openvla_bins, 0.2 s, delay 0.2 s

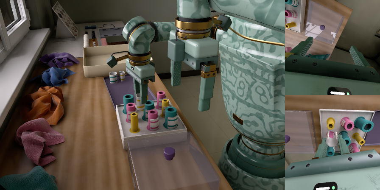R -6 7 806, 2 88 48, -45 -42 79, 31. L 98 -8 527, 2 88 47, 34 43 -83, 110. Base. Camera 552, -2 -88 -47

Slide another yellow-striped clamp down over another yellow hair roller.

123 130 127 128 127 127 61 128 128 128 128 128 128 255 128 128 128
